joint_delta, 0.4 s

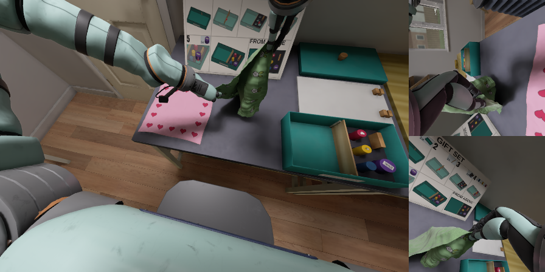R joints 122 47 -80 106 122 -125 152, 513 -54 276, 3 -1 -100, 90 -44 3, 0, tips 13 36 106, 18 43 106, 3 38 106. L joints 122 66 -123 126 5 -4 41, 474 69 122, 60 -22 -77, 34 94 0, 0, tips 11 -31 105, 16 -42 105, 3 -39 106. Torso joints 176. Base. Head 13 54. Camera 170 18 487, 38 13 -92, 22 -97 -5

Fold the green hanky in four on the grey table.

R458612561663479532429500t501517494i499488495m501496498 L740456349401357943597501t503483494i500511496m500506497 T501 B500500500
